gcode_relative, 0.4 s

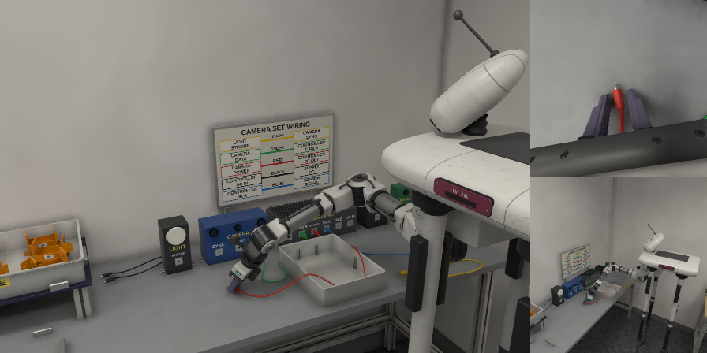R 687 407 16, 42 31 -85, 61 -80 1, 26. Base. Camera -593 829 838, 87 -37 -32, -40 -92 -3

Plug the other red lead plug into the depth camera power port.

G91 G1 X0.7 Y0.6 Z-0.6 A0.0 B0.0 C0.0 S0.0
